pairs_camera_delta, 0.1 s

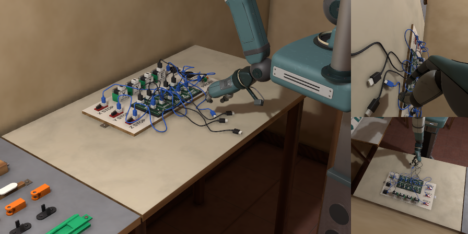R 139 -57 1741, -6 33 94, -100 4 -8, 12, tips 16 28 124, 15 66 125, 6 43 74. Base. Camera 867, -1 -87 -49

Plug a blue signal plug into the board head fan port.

position x=+2 y=+7 z=-1 rotation rx=+0.3 ry=-0.2 rz=-0.3 grip=-1 thumb thumb_x=+0 thumb_y=+1 thumb_z=+0 index index_x=+0 index_y=+0 index_z=+0 middle middle_x=+0 middle_y=+0 middle_z=+0 | base forward=+0 left=+0 turn_left=+0.0
